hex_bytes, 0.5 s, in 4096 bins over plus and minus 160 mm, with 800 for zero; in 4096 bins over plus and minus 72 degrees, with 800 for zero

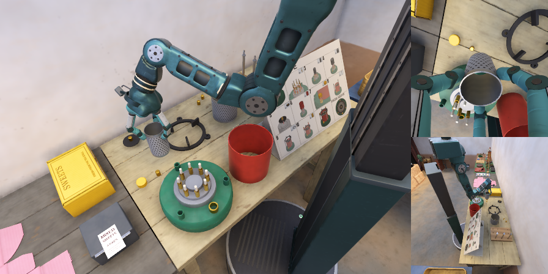R -201 499 517, -1 100 0, 87 1 49, 56, tips 0 -34 152, 33 19 152, -32 18 152. Base. Camera 707, -6 72 69, 100 9 0

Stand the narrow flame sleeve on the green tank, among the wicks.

21899E5E6800800800B91800800800800800800800800800800800800
